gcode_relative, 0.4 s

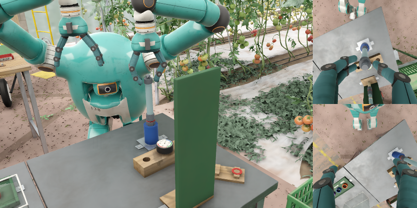R 372 -15 291, 0 0 -100, 0 100 0, 126, tips 0 -75 146, 12 74 147, -12 74 147. L 426 214 243, 0 0 -100, -17 99 0, 36, tips 0 27 146, 12 -26 147, -12 -26 147. Base. Camera 1272 258 542, -91 -2 -42, -1 100 -4

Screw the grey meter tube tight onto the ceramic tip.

T2 G91 G1 X-0.1 Y-0.2 Z-0.3 A0.0 B0.0 C-1.1 S24.9
T2 M100 (thumb) 0.0 -5.1 0.0
T2 M100 (index) 0.0 5.1 0.1
T2 M100 (middle) 0.0 5.1 0.1
